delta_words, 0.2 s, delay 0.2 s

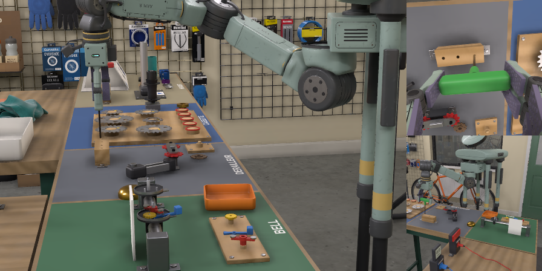R -263 300 1669, -1 99 10, -7 -10 99, 74. Base. Camera 452, 0 23 97, 100 1 0

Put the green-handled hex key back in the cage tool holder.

R right 1 down 6 tipaway 0 close 10 B500500500
